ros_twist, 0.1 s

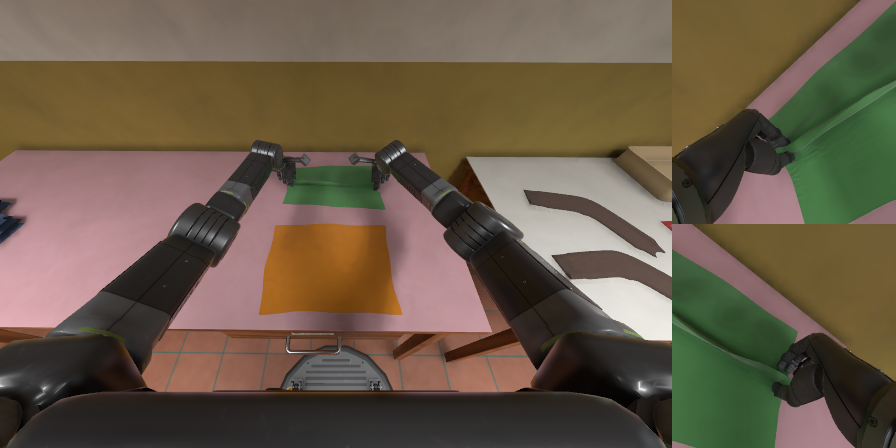R 695 -145 840, 0 0 -100, 100 -9 0, 21, tips 15 29 125, 21 65 126, 4 65 125, -13 65 121, -27 67 110. L 713 167 835, 0 0 -100, -100 9 0, 0, tips 16 -38 125, 22 -50 126, 5 -50 125, -13 -47 122, -27 -49 109. Base. Head 0 52. Camera 77 0 1411, 60 0 -80, 0 -100 0

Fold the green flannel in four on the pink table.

right_twist: {linear: {x: 0.020, y: 0.000, z: -0.001}, angular: {x: 0.00, y: 0.00, z: 0.00}}
right_gripper: {position: 0.033}
right_thumb: {thumb_x: -0.002, thumb_y: -0.062, thumb_z: 0.000}
right_index: {index_x: 0.000, index_y: 0.059, index_z: 0.000}
right_middle: {middle_x: 0.000, middle_y: 0.060, middle_z: 0.000}
right_ring: {ring_x: 0.000, ring_y: 0.060, ring_z: 0.000}
right_little: {little_x: 0.000, little_y: 0.050, little_z: 0.000}
left_twist: {linear: {x: 0.000, y: 0.000, z: 0.000}, angular: {x: 0.00, y: 0.00, z: 0.00}}
left_gripper: {position: 0.000}
left_thumb: {thumb_x: 0.000, thumb_y: 0.000, thumb_z: 0.000}
left_index: {index_x: 0.000, index_y: 0.000, index_z: 0.000}
left_middle: {middle_x: 0.000, middle_y: 0.000, middle_z: 0.000}
left_ring: {ring_x: 0.000, ring_y: 0.000, ring_z: 0.000}
left_little: {little_x: 0.000, little_y: 0.000, little_z: 0.000}
cmd_vel: {linear: {x: 0.000, y: 0.000}, angular: {z: 0.00}}
head: {pan: 0.00, tilt: 0.00}
